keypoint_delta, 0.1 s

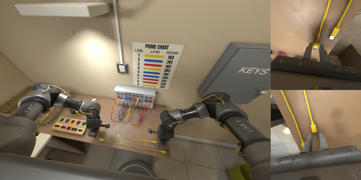R 175 743 191, 0 100 0, 14 0 99, 22. L -305 741 256, -22 97 3, -14 0 -99, 24. Base. Camera 1571, 0 72 70, 100 0 0

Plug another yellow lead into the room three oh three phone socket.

R500513500500500500500500500 L500513500500500500500500500 B500500500
